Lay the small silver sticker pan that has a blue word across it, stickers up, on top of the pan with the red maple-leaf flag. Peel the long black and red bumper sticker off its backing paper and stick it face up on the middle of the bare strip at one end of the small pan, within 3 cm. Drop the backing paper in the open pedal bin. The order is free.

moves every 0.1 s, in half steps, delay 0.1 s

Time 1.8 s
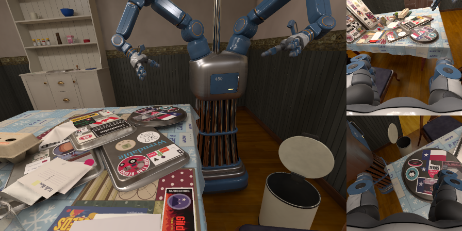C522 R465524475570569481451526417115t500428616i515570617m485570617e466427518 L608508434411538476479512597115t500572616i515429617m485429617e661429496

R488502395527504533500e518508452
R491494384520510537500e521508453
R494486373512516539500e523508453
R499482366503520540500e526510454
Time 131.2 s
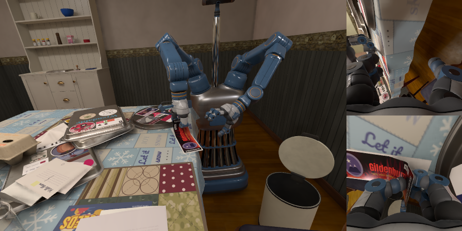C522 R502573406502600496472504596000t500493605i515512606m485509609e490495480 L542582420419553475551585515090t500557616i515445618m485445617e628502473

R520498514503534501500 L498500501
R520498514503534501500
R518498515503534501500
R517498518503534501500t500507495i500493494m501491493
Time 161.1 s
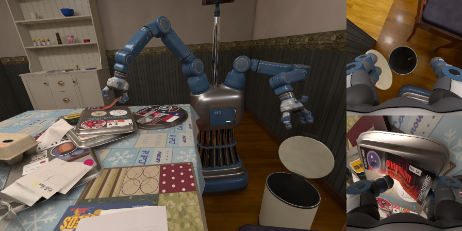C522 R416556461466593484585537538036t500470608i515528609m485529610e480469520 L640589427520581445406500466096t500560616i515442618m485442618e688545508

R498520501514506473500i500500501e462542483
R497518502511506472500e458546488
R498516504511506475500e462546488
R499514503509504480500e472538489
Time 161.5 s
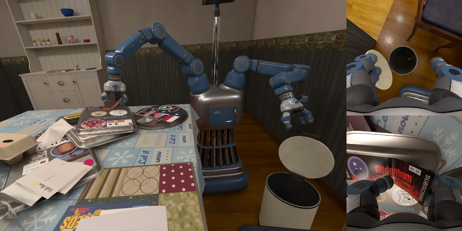C522 R415560461487599495592514537036t500470608i515529610m485529610e472478516 L640589427520581445406500466096t500560616i515442618m485442618e688545508

R501510502506502487500e480528493
R501506502e488514500
R500506500i500500499e493508504
R500506500e493506504
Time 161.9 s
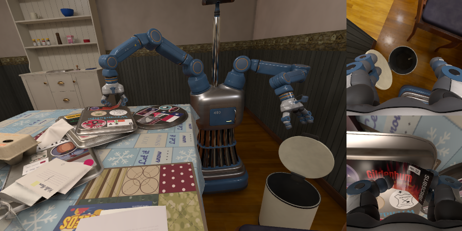C522 R415563461497600500594503535036t500470608i515528610m485529610e467484515 L640589427520581445406500466096t500560616i515442618m485442618e688545508

R501506502500502500500i500501499e495504503
R501506502e496504505
Re496504505
hold
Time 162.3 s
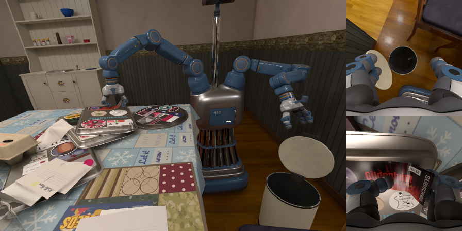C522 R416564461497600500594503534036t500470608i515529609m485529610e466485516 L641589427520581445406500466096t500560616i515442618m485442618e688545508

L500498500
hold
Rt500499501
Rt500495501i500504501m500504500
R504504502t500487503i500512503m500510502
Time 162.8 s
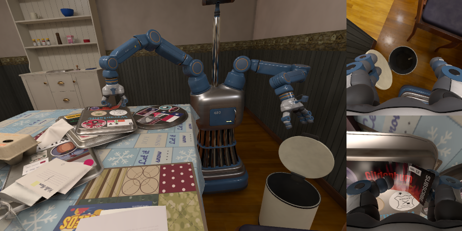C522 R415564461497600500594503534036t500470607i515529609m485529610e466485516 L641588427520581445406500466096t500560616i515442618m485442618e688545508

R507504503t500479507i500517506m500514506e497498507
R507504503t500471508i500526507m500517507e493502509
R505508504t500471506i500524505e495502508
R505512504t500474502i500512502m500510502
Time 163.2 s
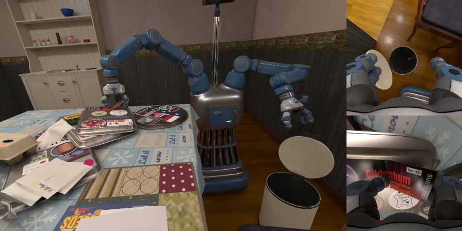C522 R417563461496600499594504534060t500460612i515543615m485541615e466484518 L641588427520581445406500466096t500560616i515442618m485442618e688545508

R501514502t500480499i500501501m500505501
R503512501i500496500
R504508502t500495499i500496500
R507504503t500501500
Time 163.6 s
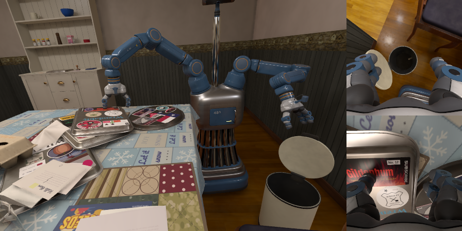C522 R418564462496600499594504534095t500434615i515553617m485550617e466483519 L641589427520581445406500466096t500560616i515442618m485442618e688545508

R507502503t500504501
R505500501t500508502
R505500501t500510502
R507500503t500511501
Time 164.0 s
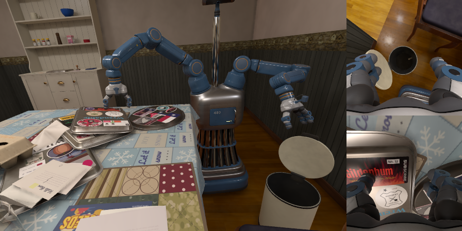C522 R419564462496600500594503534093t500436615i515551617m485550617e467483519 L641588427520581445406500466096t500560616i515442618m485442618e688545508

R507500503t500510500
R507498503t500506500
hold
R501498502
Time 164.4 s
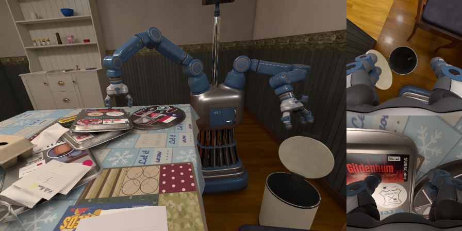C522 R421564463497600500594503534081t500447616i515551617m485550617e467482519 L641588427520581445406500466096t500560616i515442618m485442618e688545508

hold
hold
L483494491498504508500t500502500i500498500m500498500e495510496
L462488483499506517500t500507500i500492500m500492500e492514491
L445484475498506524500t500511500i500488500m500488500e483518480
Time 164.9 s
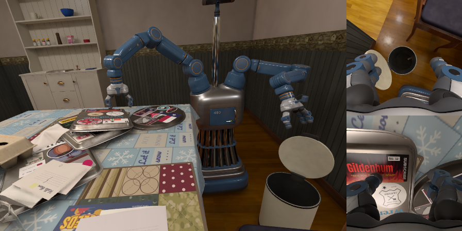C522 R421564463497600500594503534080t500448616i515551617m485550617e467482520 L639588427517581444406498467097t500560616i515441618m485441618e688546508

L431480467497508530500e481518476
L426478465497510534500e478522476
L426478465497510534500e477526477
L426478465497508534500t500501500e473526474
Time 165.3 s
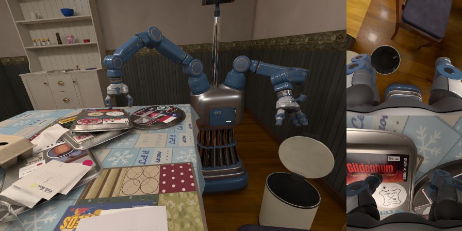C522 R421564463497600500594503534080t500448616i515551617m485550617e467482520 L625584420496582443407476473115t500571616i515429617m485429617e683550503

L425476464497508534500e470526474
L427478464497510534500e468528475
L427480464496510535500
L426478465496510535500
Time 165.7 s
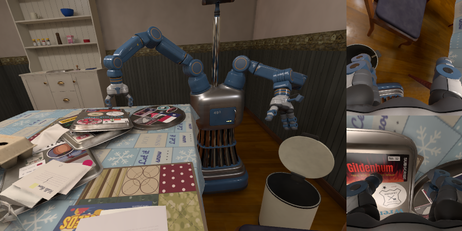C522 R421564463497600500594503534080t500448616i515551617m485550617e467482519 L610580413474578443413455479115t500572616i515429618m485429618e677555497

R500498500 L425478468496510533500e461528474
L426482470496508533500e458534476
L425486473497508534500e457534479
L426488474496508535500e461526481
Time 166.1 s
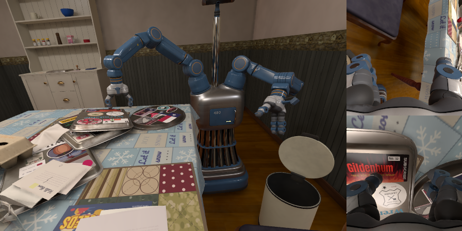C522 R421564463497600500594503534080t500448616i515551617m485550617e467482520 L591575405448565444429431487115t500572616i515429618m485429618e668562491

L424492478496510535500e468510482
L425494480497510534500e472500480
L425494480497508534500e464506479
L425494480497508534500e458512481
